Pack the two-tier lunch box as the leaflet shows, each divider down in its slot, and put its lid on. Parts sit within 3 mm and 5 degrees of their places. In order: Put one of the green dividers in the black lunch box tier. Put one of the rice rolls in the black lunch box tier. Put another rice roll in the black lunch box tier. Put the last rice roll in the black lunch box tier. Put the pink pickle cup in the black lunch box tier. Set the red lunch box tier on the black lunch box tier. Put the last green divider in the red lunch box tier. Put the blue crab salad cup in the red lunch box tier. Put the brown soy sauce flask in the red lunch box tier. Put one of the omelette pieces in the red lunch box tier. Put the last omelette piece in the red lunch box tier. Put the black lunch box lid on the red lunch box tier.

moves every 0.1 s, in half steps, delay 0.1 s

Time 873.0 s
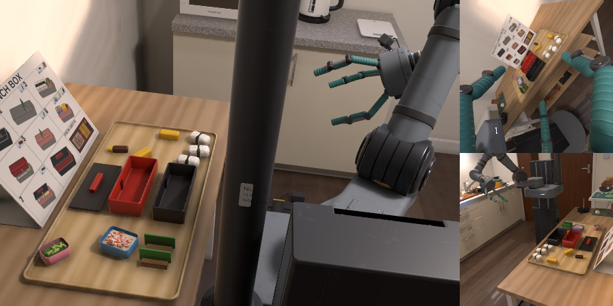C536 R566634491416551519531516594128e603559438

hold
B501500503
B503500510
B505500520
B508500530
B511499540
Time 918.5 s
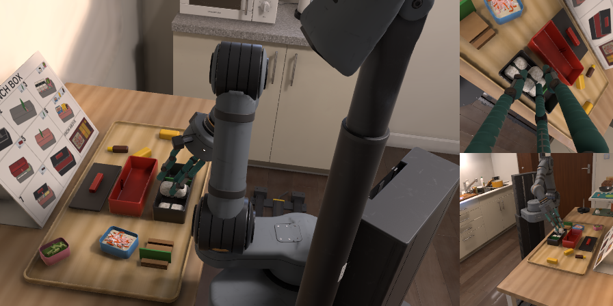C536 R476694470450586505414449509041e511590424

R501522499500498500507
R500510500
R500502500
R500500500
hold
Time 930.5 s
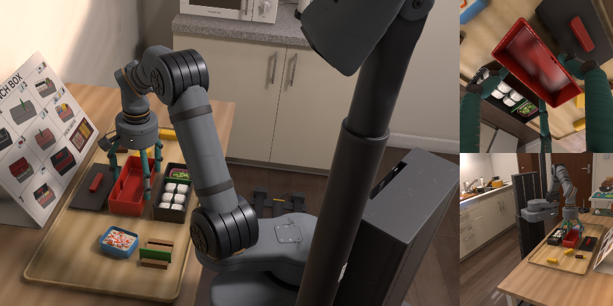C536 R455702479500600500401500510113e485601435

R501484499
R503468500
R506448500
R507438498
R506446500
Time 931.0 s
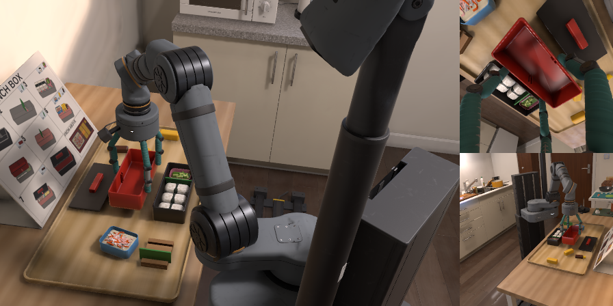C536 R456692478500600501401500510113e487598432

R506464500499500501500
R504482501
R500494500
hold
hold
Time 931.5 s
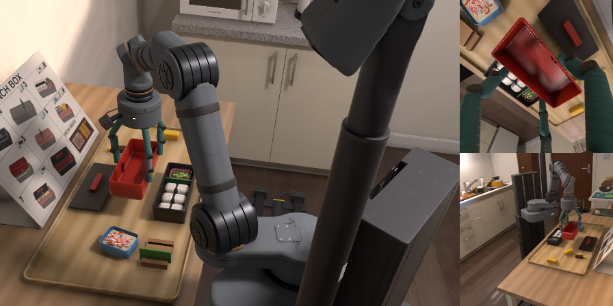C536 R456687478499600500401499510113e489596432

R518498498501498501500
R540496496503498503500
R566494495504500507500
R585494493503500508500
R590496493503500508500
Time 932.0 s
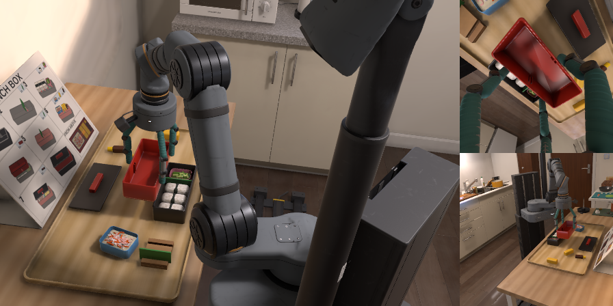C536 R469687477494600503401494509113e498592425

R583498494503500506500
R556504493503500503500
R531510497
R511512500
R501510501
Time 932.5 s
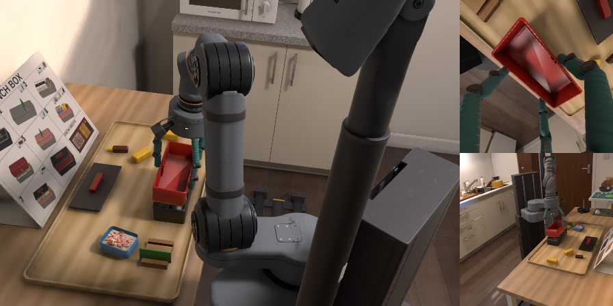C536 R483688477491599505401490509113e504589421

R500508500
R500508497
R499504496
R500502494
R500502497499500501500
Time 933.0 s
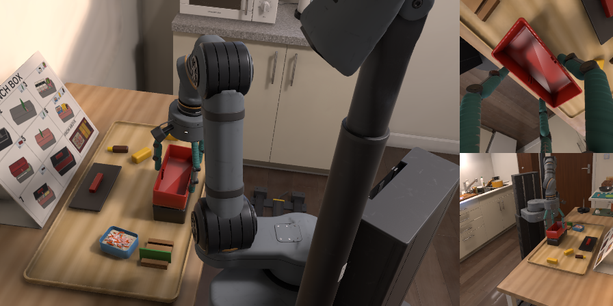C536 R483690476491599505401491509113e504589421

R500502500496500501500
R501502501494500500500
R503502500494500500500
R504502499
R504500499499500499500
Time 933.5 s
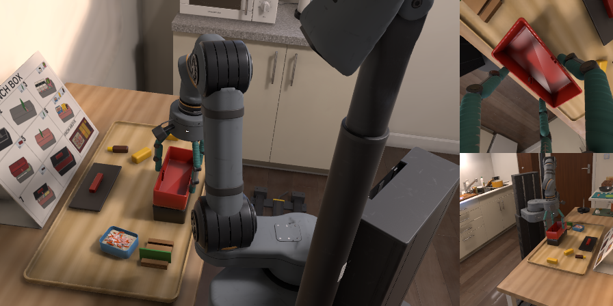C536 R483691476491600501401490509113e503590424

R501500501500500494500
R499500501498500490500
R496502501500500489500
R494502503501500490500
R496502501500498494500
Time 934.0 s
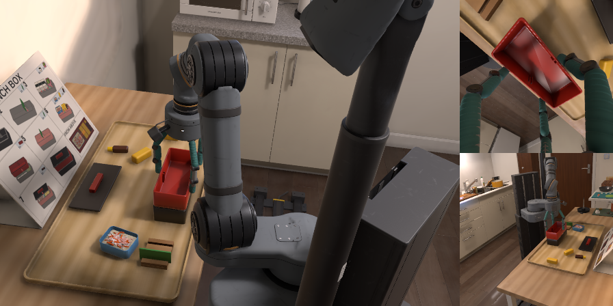C536 R483691476498600501400498510113e502591425

R499504501
hold
R500502500
hold
hold
R500504500500500500514
